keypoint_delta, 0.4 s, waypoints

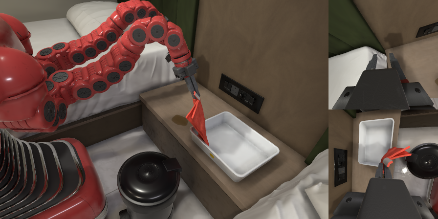R 131 452 668, 41 91 -8, -80 31 -52, 3. L 67 406 1149, 56 68 46, 44 23 -87, 36. Camera 1043, 1 62 79, 100 -2 0

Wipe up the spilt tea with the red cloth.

R428546581472505450477495456 L500500501
